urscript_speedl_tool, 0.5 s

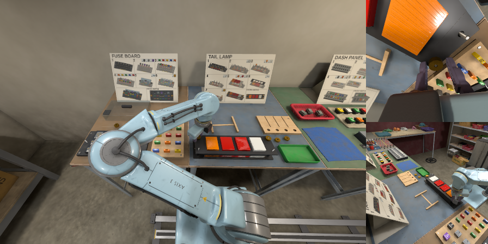R 83 502 357, -1 100 -1, -67 -1 -74, 35. Base. Camera 575, 0 76 66, 100 0 0

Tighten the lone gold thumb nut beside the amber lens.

speedl(in_tool([-0.028, 0.017, 0.001, 0.00, 0.01, -2.18]), a=5)
rq_move(130)
set_base([0.000, 0.000, 0.000])
